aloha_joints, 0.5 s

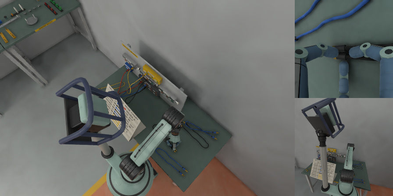R joints -2 53 111 -32 43 -10, 313 -80 773, -43 -38 -82, 61 55 -58, 23, tips 0 -20 133, 17 9 133, -17 10 132. Torso joints 304. Base. Camera 6 -140 2278, 28 32 -90, 72 -70 -2
[-0.033, 0.932, 1.939, -0.566, 0.754, -0.168, 0.16, 0.000, -0.020, 0.133, 0.017, 0.009, 0.133, -0.017, 0.010, 0.132, 0.304, 0.000, 0.000, 0.000]

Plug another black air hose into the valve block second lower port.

[-0.077, 0.933, 1.993, -0.745, 0.701, -0.133, 0.16, 0.000, -0.019, 0.133, 0.017, 0.010, 0.132, -0.017, 0.010, 0.132, 0.304, 0.000, 0.000, 0.000]
